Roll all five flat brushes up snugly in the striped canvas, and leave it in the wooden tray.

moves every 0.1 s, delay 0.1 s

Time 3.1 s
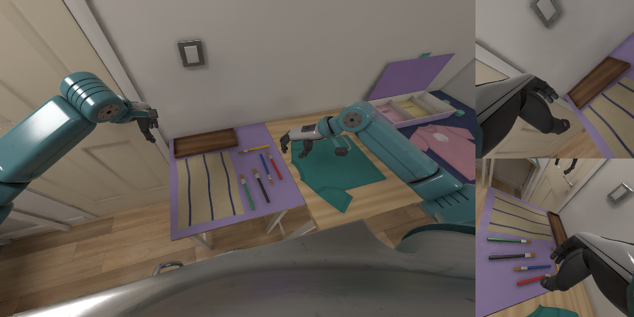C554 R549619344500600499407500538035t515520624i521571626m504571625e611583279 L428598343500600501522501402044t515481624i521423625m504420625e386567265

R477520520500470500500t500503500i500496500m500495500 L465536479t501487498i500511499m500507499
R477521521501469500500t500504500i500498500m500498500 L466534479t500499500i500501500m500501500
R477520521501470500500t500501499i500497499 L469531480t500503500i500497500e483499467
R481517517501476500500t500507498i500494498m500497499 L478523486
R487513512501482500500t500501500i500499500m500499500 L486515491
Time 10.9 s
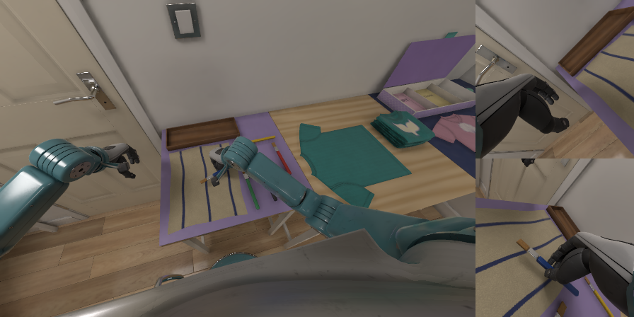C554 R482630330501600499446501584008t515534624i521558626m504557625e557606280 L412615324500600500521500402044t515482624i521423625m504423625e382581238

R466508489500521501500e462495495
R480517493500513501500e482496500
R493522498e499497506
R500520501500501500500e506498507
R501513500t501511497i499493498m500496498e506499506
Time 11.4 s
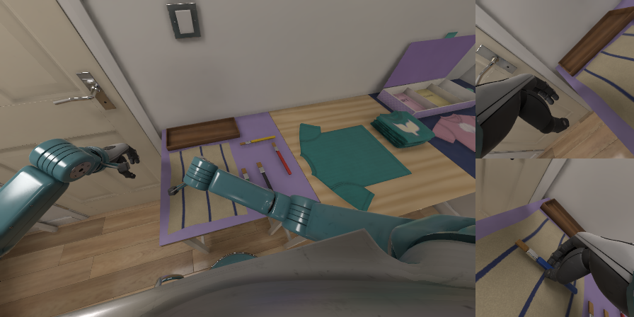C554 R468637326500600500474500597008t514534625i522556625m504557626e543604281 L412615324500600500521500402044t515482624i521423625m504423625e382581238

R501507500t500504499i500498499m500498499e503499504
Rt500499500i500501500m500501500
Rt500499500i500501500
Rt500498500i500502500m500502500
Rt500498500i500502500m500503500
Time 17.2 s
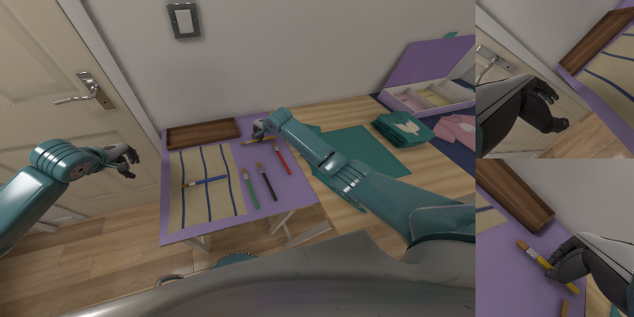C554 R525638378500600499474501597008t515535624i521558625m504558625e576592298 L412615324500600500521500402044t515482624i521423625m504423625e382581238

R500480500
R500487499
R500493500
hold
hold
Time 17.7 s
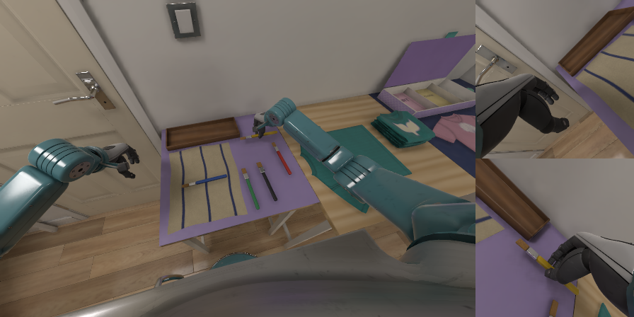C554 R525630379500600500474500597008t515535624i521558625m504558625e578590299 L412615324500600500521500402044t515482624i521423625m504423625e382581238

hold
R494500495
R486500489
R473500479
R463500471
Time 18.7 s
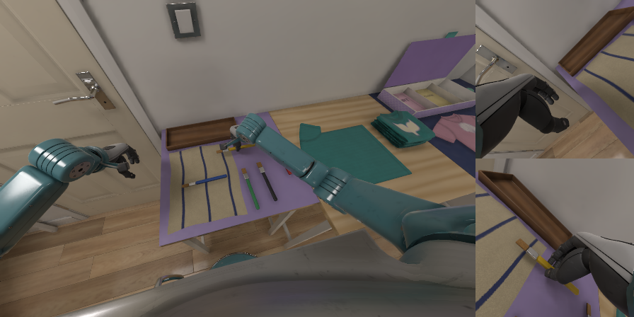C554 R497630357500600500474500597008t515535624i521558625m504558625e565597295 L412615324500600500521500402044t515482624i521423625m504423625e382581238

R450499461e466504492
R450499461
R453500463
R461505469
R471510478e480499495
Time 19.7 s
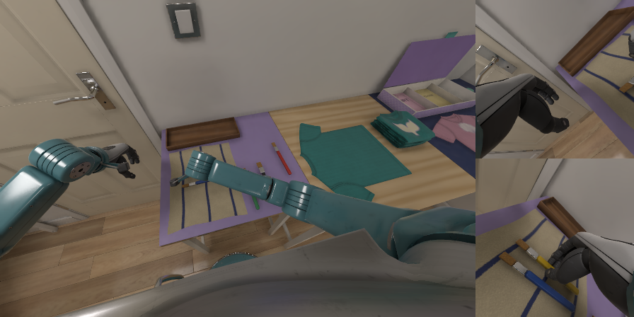C554 R466639334500600500474500597008t515535624i521558625m504558625e542600288 L412615324500600500521500402044t515482624i521423625m504423625e382581238

R500503500t500499500i500501500m500501500
Rt500499500i500501500m500501500
Rt500498500i500502500m500502500
Rt500498500i500502500m500503500
Rt500497500i500503500m500503500
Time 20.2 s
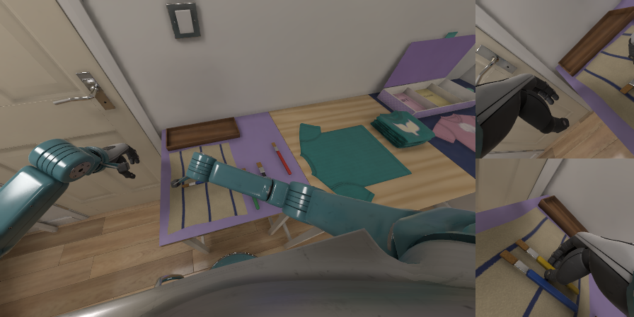C554 R466640334500600500474500597013t514532625i521561625m504561625e543600288 L412615324500600500521500402044t515482624i521423625m504423625e382581238

Ri500502500
hold
hold
Rt501500500i500501500
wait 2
R500492500
R501484500t500498500i500502500m500503500
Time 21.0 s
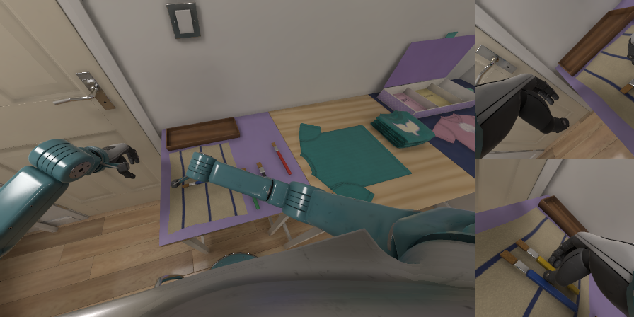C554 R466639333500600500474500597018t515530625i521563625m504563625e543600288 L412615324500600500521500402044t515482624i521423625m504423625e382581238

R503476501500499500500t500497500i500503500
R509473502500496500500m500503500
R524481507500486500500
R541492511500477499500e554497515
R552500513500472499500e568493514
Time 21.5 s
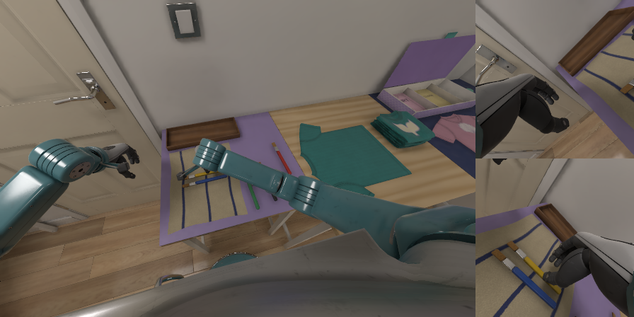C554 R476629336500600500457500590024t515527625i521566625m504566625e554598293 L412615324500600500521500402044t515482624i521423625m504423625e382581238

R554501513500470500500
R554502513499470500500
R554502513499470500500
R554502514499470500500
R554502514499470500500
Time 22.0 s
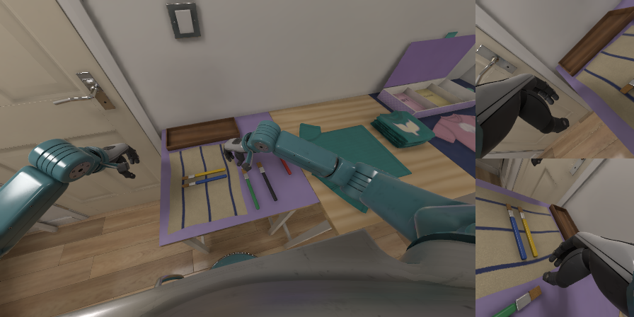C554 R503630342501600500417501556024t515527625i521566625m504566625e587589296 L412615324500600500521500402044t515482624i521423625m504423625e382581237

R554501514500470500500
R554501514500470500500
R554501514499470500500
R553501513499470500500
R551501513500470501500
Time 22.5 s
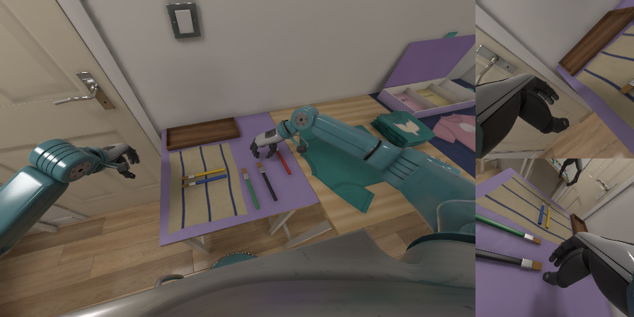C554 R529630349501600500401501511024t515527625i521566625m504566625e600578297 L412615324500600500521500402044t515482624i521423625m504423625e382581237

R548501512500472500500
R537501509500478500500
R523500505500485500500
R511501502500492500500
hold
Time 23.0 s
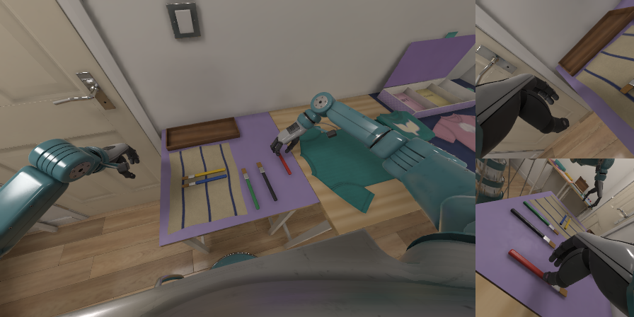C554 R548631353499600500404499473024t515527625i521566625m504566625e600574300 L412615324500600500521500402044t515482624i521423625m504423625e382581238

hold
R499500500500500499500
hold
R500503500
R500510500
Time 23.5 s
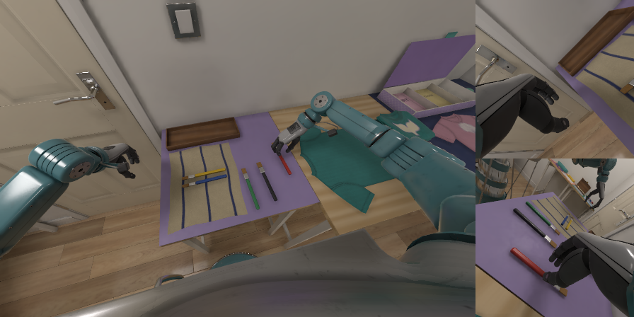C554 R548631353500600500404500472024t515527625i521566625m504566625e599574300 L412615324500600500521500402044t515482624i521423625m504423625e382581238

R500515500
R500518500
R500516500
R500514499
R500510500
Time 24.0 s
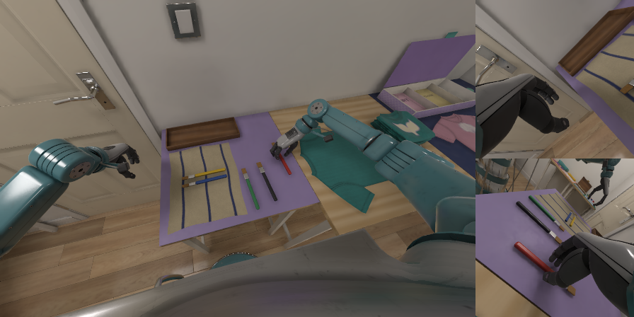C554 R548639353500600500404500472024t515527625i521566625m504566625e597577300 L412615324500600500521500402044t515482624i521423625m504423625e382581238

hold
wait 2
Rt500506500i500496500m500495500
hold
Rt500506500i500496500m500495500
Rt500507499i500496500m500495500
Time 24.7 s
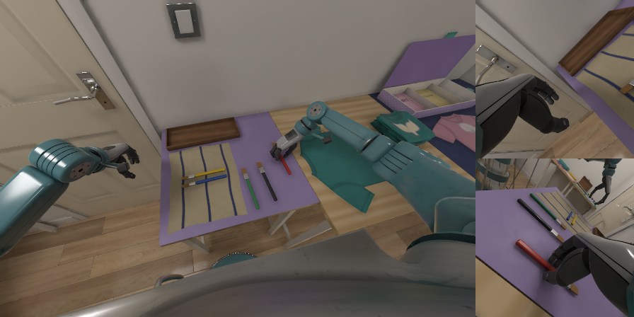C554 R548640354500600501404501472017t516530625i521563625m504562625e596577300 L412615324500600500521500402044t515482624i521423625m504423625e382581238

Rt500507499i500496500m500495500
Ri500496500m500495500
Rt499500500i500495500m500499500
Rt500503499i500499500m500498499
Rt500508497i500497498m500497498
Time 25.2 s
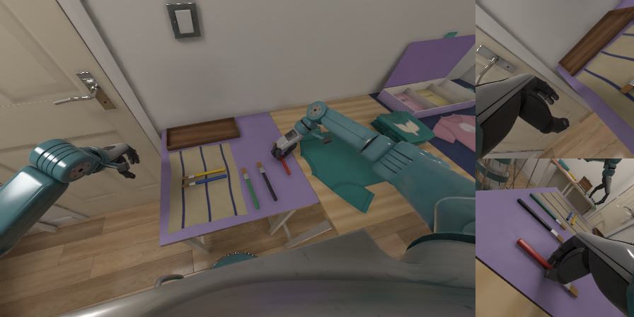C554 R548640354500600500404500472010t516533625i521558626m504558626e596577300 L412615324500600500521500402044t515482624i521423625m504423625e382581238

Rt501514496i499494497m500496498
R500499499t501515495i499493497m501495498
R500495499t501514496
R500488500t501513496
R500480501m500495498
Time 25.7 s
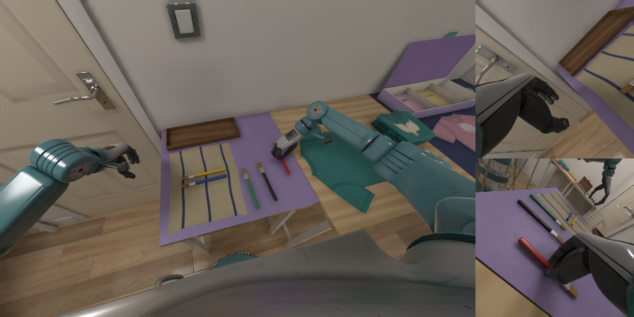C554 R548638353500600500404500472008t516535624i521559625m504558626e597577300 L412615324500600500521500402044t515482624i521423625m504423625e382581237

R500479500
R500484500
R500490500
hold
R500499500
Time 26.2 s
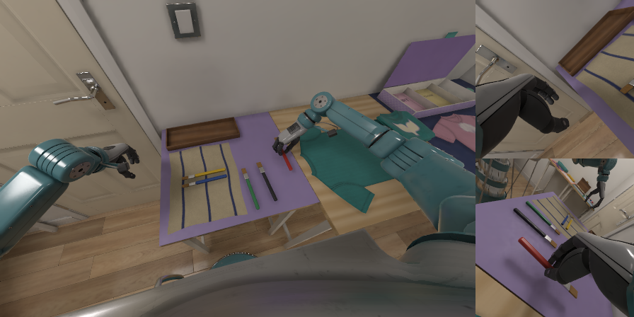C554 R548631353500600500404500472008t516535624i521559625m504558626e599575300 L412615324500600500521500402044t515482624i521423625m504423625e382581238

hold
hold
R492500499500504500500
R481500497500510500500
R466500495500518500500
R454500493500525500500e500506495
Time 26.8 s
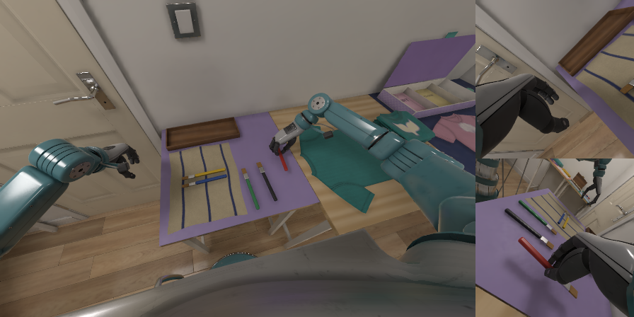C554 R543631353501600500402501482008t516535624i521559625m504558626e599575299 L412615324500600500521500402044t515482624i521423625m504423625e382581237

R445499491500529500500
R443499490500531500500
R441499490500531501500
R441499491500531501500
R441499491500531501500
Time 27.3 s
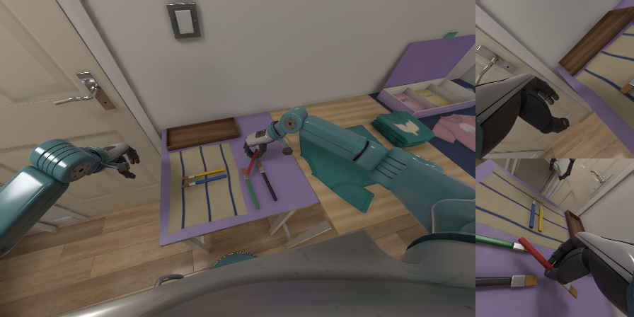C554 R512631348501600500407501538008t516535624i521559625m504558625e592582299 L412616324500600500521500402044t515482624i521423625m504423625e382581238

R442499491500532501500
R442499491500532500500
R442499492501532500500
R442499493501532500500t500512496
R444500492500531500500
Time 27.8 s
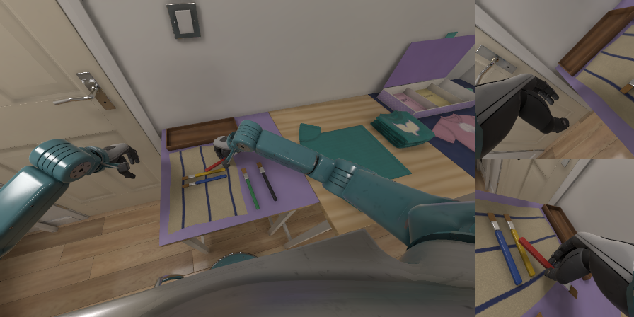C554 R481630344500600499442500581008t516535624i521559625m504558625e563593299 L412616324500600500521500402044t515482624i521423625m504423625e382581238

R451504492500527500500
R461509494501522499500
R478517497501514499500
R491522499
R499521500
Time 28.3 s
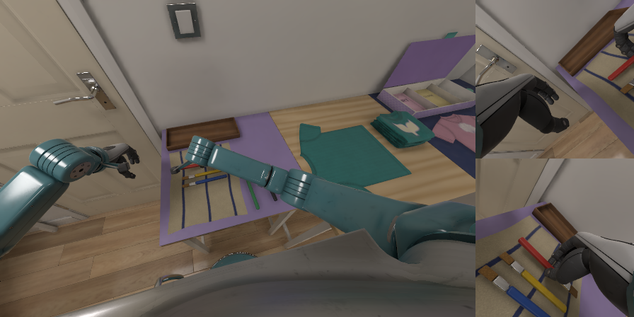C554 R464636341500600500470500596008t516535624i521559625m504558626e541595294 L412616324500600500521500402044t515482624i521423625m504423625e382581238

R501514499t500509497i500495498m500496498
R501507500t500503499i500498499m500499499
R501503500t500499500i500501500m500501500
Rt500499500i500501500
Rt500498500i500502500m500502500
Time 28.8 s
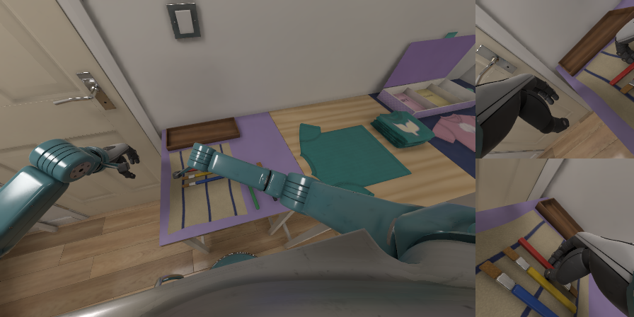C554 R465640341500600500470500595011t516533624i521560625m504559626e541596292 L412616324500600500521500402044t515482624i521423625m504423625e382581237

Rt500498500i500503500m500503500
Rt500498500
Rt500498500m500503500
Ri500499500
Ri500499500
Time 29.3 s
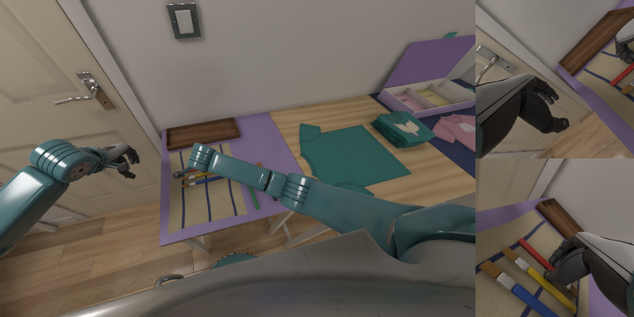C554 R465640341500600500470500595016t515531624i521563625m504563625e541596292 L412616324500600500521500402044t515482624i521423625m504423625e382581238

hold
hold
R500492500
R500483500t500497500i500503500m500503500e502496507
R503475499500497500500i500504500
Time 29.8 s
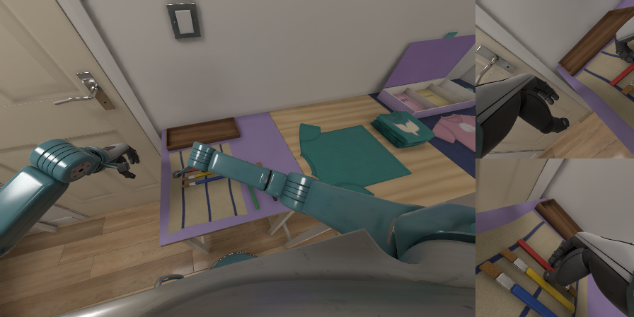C554 R465636341500600500470500595018t515530624i521562625m504564625e541595294 L412616324500600500521500402044t515482624i521423625m504423625e382581238

R509474496499492500500t500497500
R519481491500483500500
R529493487500474500500
R534501485500469500500
R534502484499468500500
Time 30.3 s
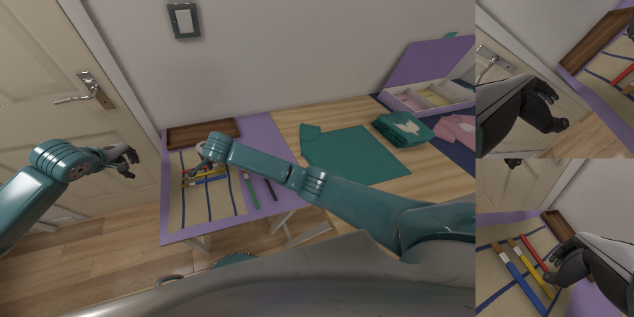C554 R475629336500600501440500580023t515527624i521566625m504566626e559595297 L412615324500600500521500402044t515482624i521423625m504423625e382581237

R534502484499469500500
R534502484499469500500e550484505
R535502484499468500500e547481505
R535502485499468500500
R534502484499468500500
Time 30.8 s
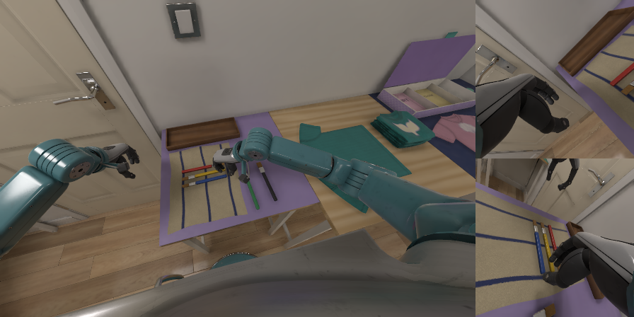C554 R493630328501600500407500536024t515527624i521566625m504566626e584588298 L412615324500600500521500402044t515482624i521423625m504423625e382581237

R534502485500469500500
R534502485500469500500
R533502485499469500500
R528501488499474500500
R521501491499481500500
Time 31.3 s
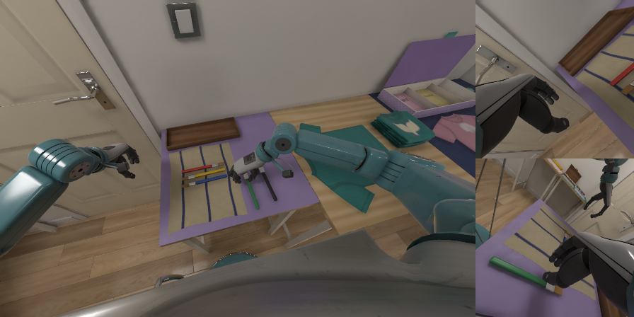C554 R508630320500600501401500487024t515527624i521566625m504566626e596581298 L412615324500600500521500402044t515482624i521423625m504423625e382581237

R512501495499489500500
hold
hold
hold
R500507500
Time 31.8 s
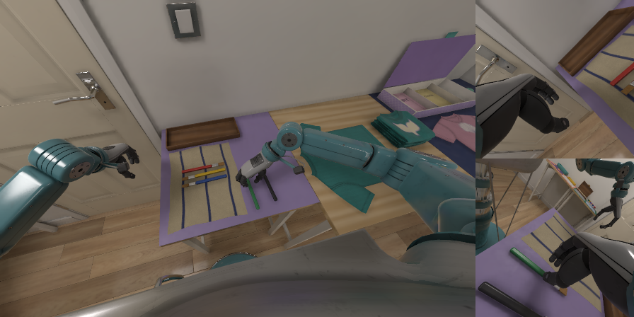C554 R513631318500600500404500474024t515527624i521566625m504566626e599578297 L412615324500600500521500402044t515482624i521423625m504423625e382581238

R500513500
R500517500
R500517500
R500516500
R500512500
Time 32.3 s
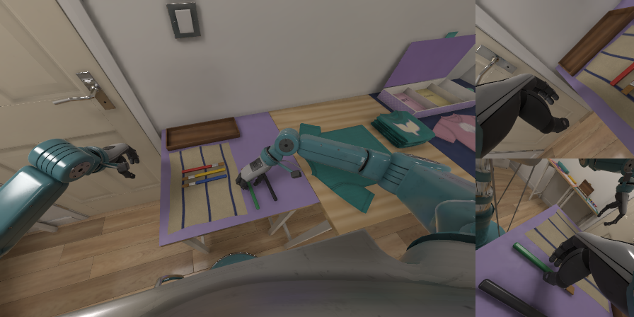C554 R513638318500600500403500474024t515527624i521566625m504566626e598581296 L412615324500600500521500402044t515482624i521423625m504423625e382581238

R500507500
hold
hold
Rt500506500i500497501m500495500
hold
Ri500496500m500495500
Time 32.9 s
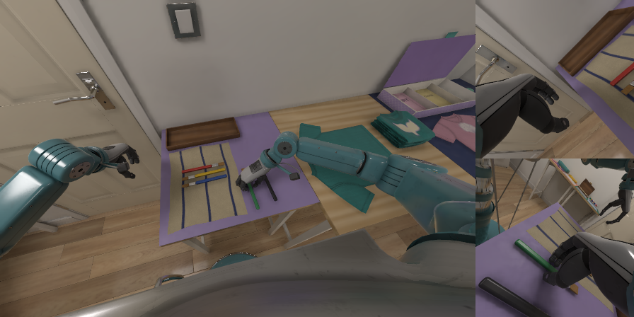C554 R513640319500600500403500474021t515529625i521565626m504564626e597582296 L412615324500600500521500402044t515482624i521423625m504423625e382581238

Rt500505500i500493500m500494500
Rt500504500m500495500
Rt500504500i500494500m500494500
Rt500499499i500492499m500500499
Rt500503499i500496499m500498499
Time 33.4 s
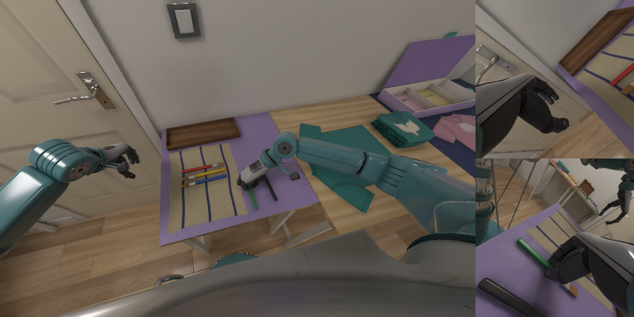C554 R512640319500600500403500474010t515534625i521559626m504558626e598582296 L412615324500600500521500402044t515482624i521423625m504423625e382581238

Rt500509497i500494497m501497498
Rt501516496i500493497m501495498
R501499500t501516495i500492497
R500495500m500495498
R500488500i499491497
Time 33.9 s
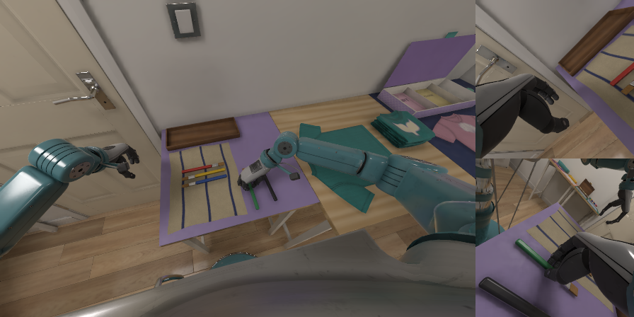C554 R513640318500600500403500474008t515535624i521558626m505558625e598582296 L412615324500600500521500402044t515482624i521423625m504423625e382581237

R500481500
R500479500
R500483500
R500490500
hold
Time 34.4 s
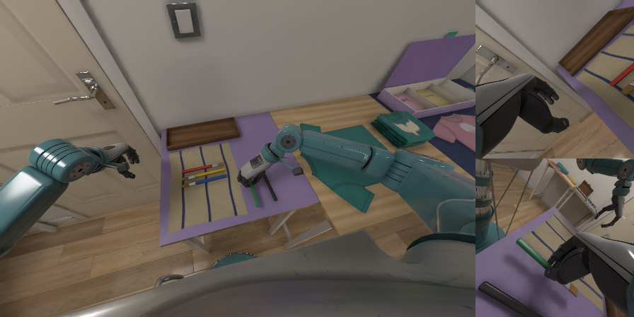C554 R513631318500600500404500474008t515535624i521558626m504558625e599579297 L412615324500600500521500402044t515482624i521423625m504423625e382581238

hold
R500500500
hold
R499500500500501500500
R492500503500507500500
R484500505500515500500
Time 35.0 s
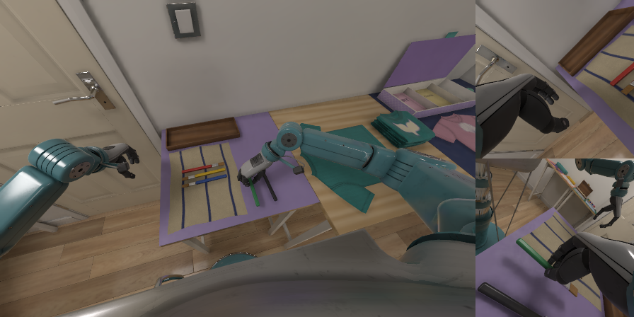C554 R511631319500600500403500477008t515535624i521558626m504558625e598579297 L412615324500600500521500402044t515482624i521423625m504423625e382581238

R475499507500524500500
R470499509500529500500
R468499510500531500500
R467499510500532500500t502513496m500494498
R467499510501533500500
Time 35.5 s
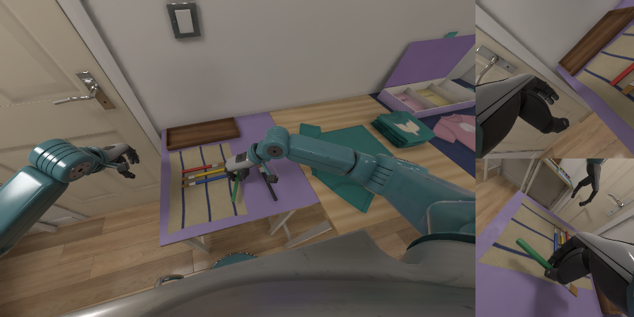C554 R499630323501600499402501521008t515535624i521558626m504558625e592584298 L412615324500600500521500402044t515482624i521423625m504423625e382581237

R467499510501533500500
R467499510500532500500
R467499511500532500500
R468500510500532500500
R468500510501532500500
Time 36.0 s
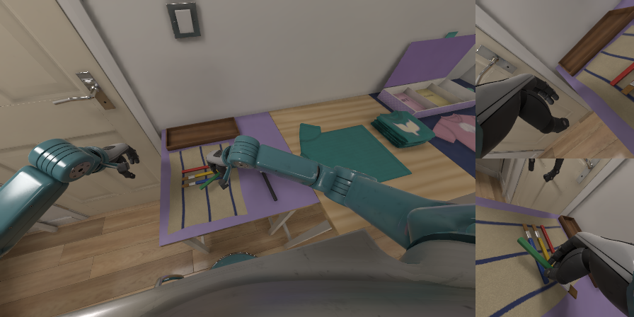C554 R480630329500600499433501575008t516535624i521558626m504557626e566596295 L412615324500600500521500402044t515482624i521423625m504423625e382581238

R467500510501532499500
R469502509500531499500
R477509507500523500500
R486517504501514500500e478499494
R494518502
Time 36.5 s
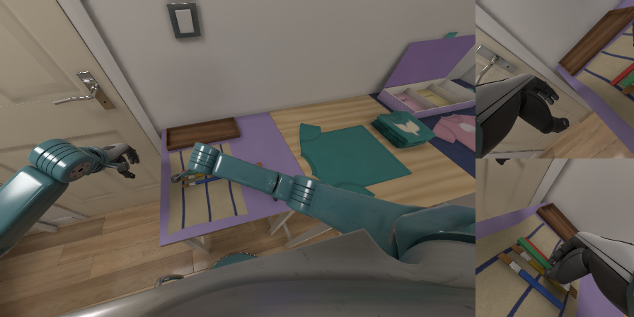C554 R467633333500600499473501596008t516535624i521558626m504557626e544598291 L412615324500600500521500402044t515482624i521423625m504423625e382581238

R498513501500502500500t500510497i500493498m500496498
R500508500t500503499i500498499m500499499
Rt500499500i500501500m500501500
Rt500499500i500501500m500501500
Rt500498500i500502500m500502500
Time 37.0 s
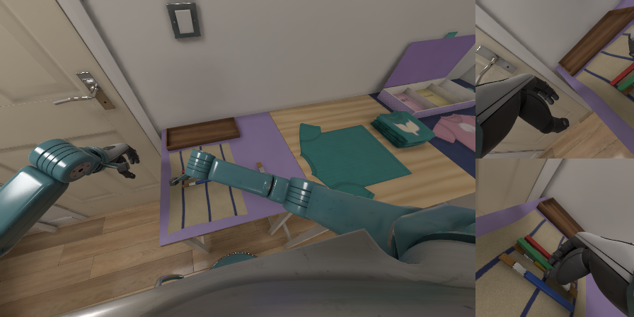C554 R466637334500600499474501597011t516533625i521559626m504558626e543598290 L412615324500600500521500402044t515482624i521423625m504423625e382581238

Rt500498500i500502500m500503500
Rt500496500i500504500m500504500
Rt500498500i500504500m500504500
hold
Ri500501500
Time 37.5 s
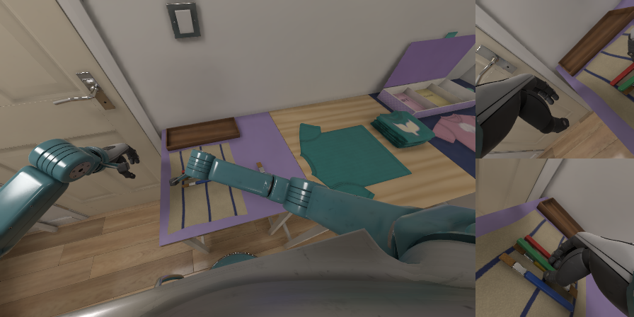C554 R466637333500600499474501597019t516530625i521564626m504563626e543598290 L412615324500600500521500402044t515482624i521423625m504423625e382581238

Rt499501500
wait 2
R500492500
R502484500500498500500t500498500i500501500m501502500
R511480499500492500500t500497500i500502500m501503500
R522482498500485500500
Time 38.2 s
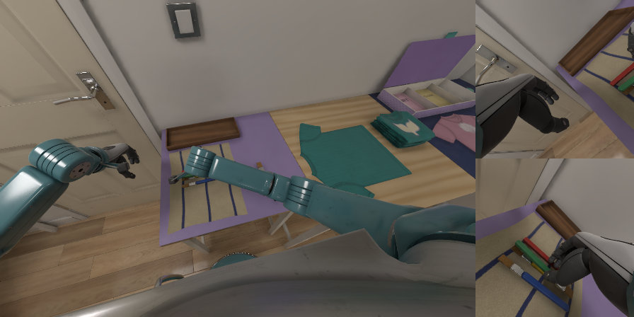C554 R468632333500600500470500595021t515529625i521565626m504565626e545598292 L412615324500600500521500402044t515482624i521423625m504423625e382581238

R533489496500477500500
R539497495500472500500
R543501495500470500500
R544502495500469500500e563484506
R544502495499468500500
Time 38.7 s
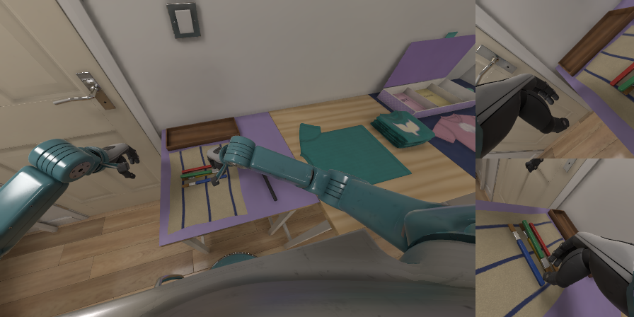C554 R487629331500600501429500571023t515527625i521566626m505566626e574595295 L412615324500600500521500402044t515482624i521423625m504423625e382581237

R543502495499468500500
R543502495499469500500
R544502495499469500500
R544502496499469500500
R544502496500469500500
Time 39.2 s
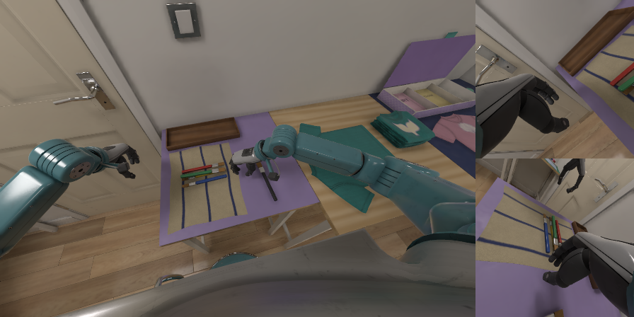C554 R510630328500600500402500522023t515527625i521566626m505566626e599581295 L412616324500600500521500402044t515482624i521423625m504423625e382581237

R543502496500469500500
R542501496499470500500
R534501497499475500500
R524501498500482500500
R513501499500490499500
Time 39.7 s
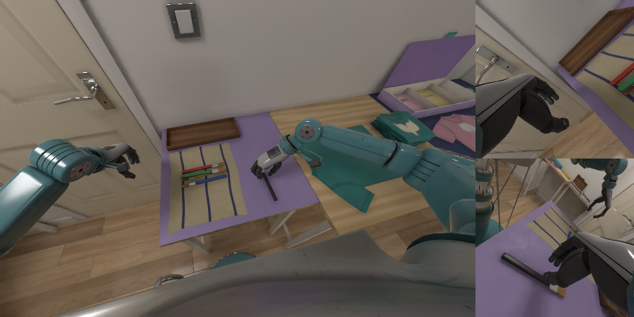C554 R528631326499600501403500476024t515527625i521566626m505566626e608573293 L412616324500600500521500402044t515482624i521423625m504423625e382581237

hold
hold
hold
R500507500
R500513500
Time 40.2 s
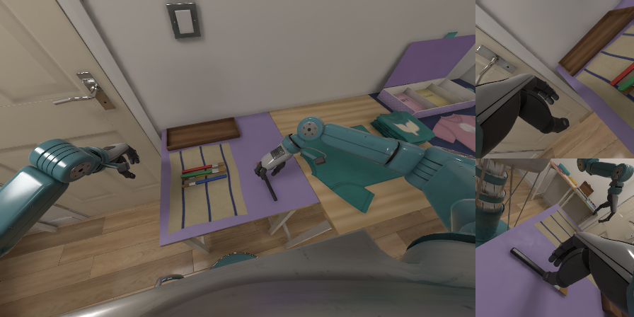C554 R530632326500600500404500473024t515527625i521566626m505566626e608573293 L412615324500600500521500402044t515482624i521423625m504423625e382581238

R500517499
R500517500
R500516500
R500513500
R500507500
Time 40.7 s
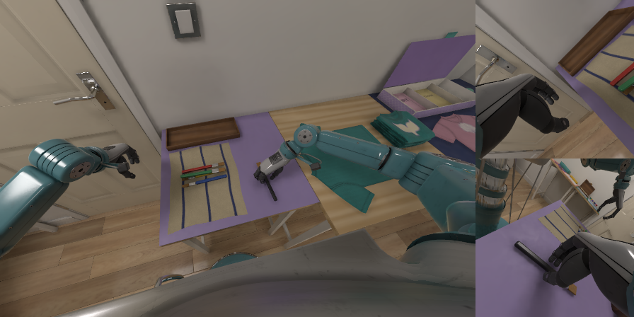C554 R530640326500600500404500473024t515527625i521566626m505566626e606576292 L412615324500600500521500402044t515482624i521423625m504423625e382581238

R500502500
Ri500501500
Rt500507500i500494500m500494500
hold
Ri500493500m500494500
Rt500506499i500492499m500494499
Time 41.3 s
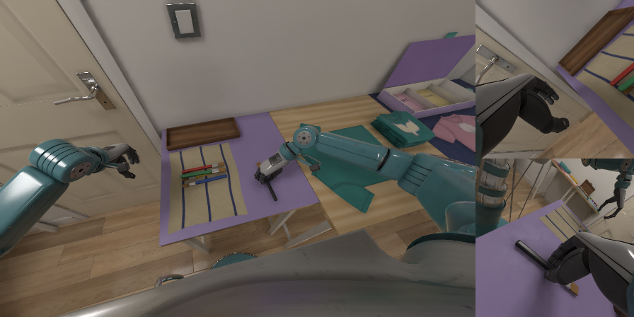C554 R529640326500600500404500473013t515533625i521561626m505561626e606577293 L412616324500600500521500402044t515482624i521423625m504423625e382581238

Rt500505499i500492499m500494499
Rt500501499i500496499m500499499
Rt501506498i499496498m500499499
Rt501512496i499493497m500498498
Rt502515495i499491496m500496498
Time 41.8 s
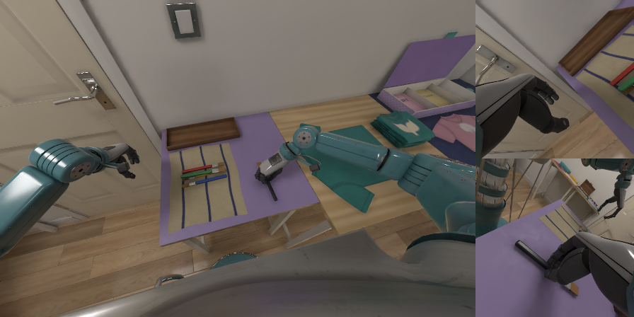C554 R529640326500600500404500473009t515534624i521558626m504559625e606577292 L412616324500600500521500402044t515482624i521423625m504423625e382581238

hold
R501499501
R500495501t501513496
R500487500
R500480500
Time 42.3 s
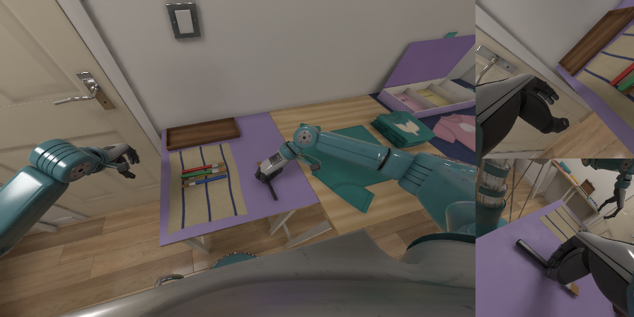C554 R530639326500600500404500473008t515535624i521558625m504559625e606576292 L412615324500600500521500402044t515482624i521423625m504423625e382581237

R500479500
R500484500
R500490500
hold
hold
